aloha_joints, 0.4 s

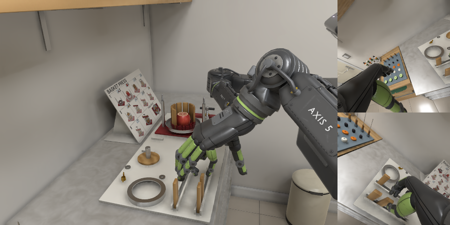R joints 94 17 -92 118 59 -101 110, 418 -10 129, -1 0 -100, 98 -21 -1, 22, tips 15 28 125, 24 65 126, 7 66 125, -10 40 66, -21 39 59. L joints 113 65 -73 123 87 -96 58, 405 248 318, 0 -1 -100, -100 -1 0, 96, tips 15 12 123, 21 -106 124, 4 -106 125, -13 -107 122, -28 -104 102. Torso joints 421. Base. Camera 436 693 626, 10 -92 -39, -99 -10 -4
[1.969, 1.127, -1.280, 2.149, 1.521, -1.684, 1.016, 1.00, 0.015, 0.012, 0.123, 0.021, -0.106, 0.124, 0.004, -0.106, 0.125, -0.013, -0.107, 0.122, -0.028, -0.104, 0.102, 1.635, 0.301, -1.611, 2.067, 1.021, -1.769, 1.927, 0.23, 0.015, 0.028, 0.125, 0.024, 0.065, 0.126, 0.007, 0.066, 0.125, -0.010, 0.040, 0.066, -0.021, 0.039, 0.059, 0.421, 0.000, 0.000, 0.000]

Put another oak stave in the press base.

[1.969, 1.127, -1.281, 2.149, 1.520, -1.684, 1.016, 1.00, 0.015, 0.012, 0.123, 0.021, -0.106, 0.124, 0.004, -0.106, 0.125, -0.013, -0.107, 0.122, -0.028, -0.104, 0.102, 1.610, 0.304, -1.634, 2.068, 0.984, -1.756, 1.936, 0.15, 0.015, 0.034, 0.125, 0.024, 0.059, 0.126, 0.007, 0.061, 0.125, -0.010, 0.040, 0.066, -0.021, 0.038, 0.058, 0.421, 0.000, 0.000, 0.000]
